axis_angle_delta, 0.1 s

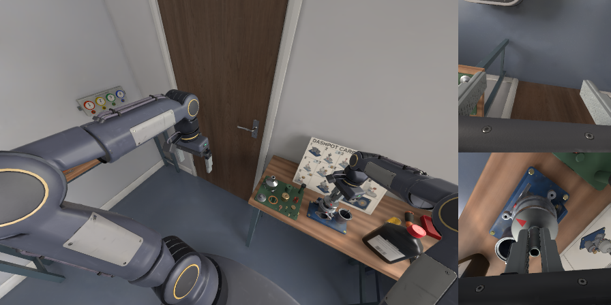R 564 -217 146, 0 0 -100, 81 58 0, 12. L 331 314 338, 0 0 -100, 0 100 0, 110. Base. Camera 47 37 741, 66 32 -68, 44 -90 0

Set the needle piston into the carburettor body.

right position: 0.0 0.0 -0.5; gripper: 0.9
left position: 0.0 0.0 0.0; rotation: 0.15 -0.99 0.06 0.1
base: 0.0 0.0 0.0
